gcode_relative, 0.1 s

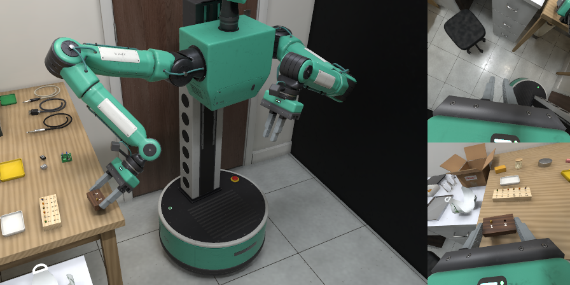R 325 -677 46, -2 -85 -52, -100 2 0, 70. L 556 -219 235, 5 -36 -93, -99 -14 0, 18. Camera 1271 -954 906, -66 49 -57, 58 82 3

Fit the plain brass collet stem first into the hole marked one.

T1 G91 G1 X-7.1 Y-3.5 Z-5.2 A-0.2 B0.4 C-2.2 S59.7
